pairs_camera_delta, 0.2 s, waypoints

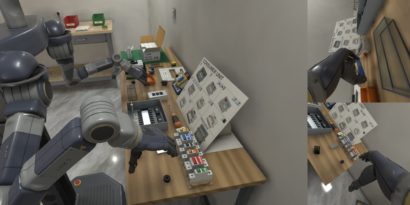R -10 156 539, 4 83 56, 81 -35 47, 96, tips 15 -12 123, 21 106 124, 4 106 125, -13 107 122, -28 104 102. L -50 -124 1260, 66 50 56, -49 -28 82, 40, tips 15 -7 124, 15 -80 125, 6 -45 63, -10 -42 56, -22 -41 51. Base. Camera 656, -4 -83 -56

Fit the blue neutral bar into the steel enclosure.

R: position x=+0 y=+0 z=+0 | L: position x=-1 y=+1 z=-2 rotation rx=+4.7 ry=+7.0 rz=+1.0 grip=-15 thumb thumb_x=+1 thumb_y=-23 thumb_z=-2 index index_x=+2 index_y=+22 index_z=-4 middle middle_x=+0 middle_y=+0 middle_z=+0 ring ring_x=+0 ring_y=+0 ring_z=+0 little little_x=+1 little_y=+1 little_z=+1 | base forward=+0 left=+0 turn_left=+0.0
